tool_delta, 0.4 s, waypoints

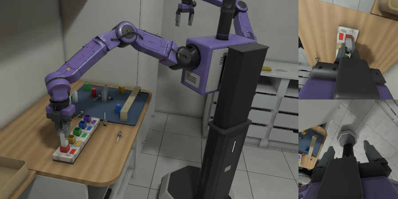R 242 285 1634, 0 100 0, 84 0 54, 94. L -301 585 803, 0 100 0, -99 0 17, 21. Base. Camera 704, 3 46 89, 100 -6 0

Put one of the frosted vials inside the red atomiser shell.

R500500500 L500500512500500500494 B500500500
